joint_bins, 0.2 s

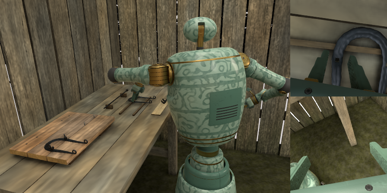R joints -32 55 20 85 -65 66 -114, 338 -476 727, 57 62 -54, 68 -73 -13, 110. L joints 94 35 -98 93 -150 102 75, 584 225 836, 26 26 -93, 70 -72 0, 36. Torso joints 253. Base. Camera -999 704 1448, 89 -31 -34, -35 -94 -5

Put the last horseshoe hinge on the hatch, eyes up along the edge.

128 128 128 128 128 128 128 255 128 127 123 126 130 121 133 83 128 128 128 128
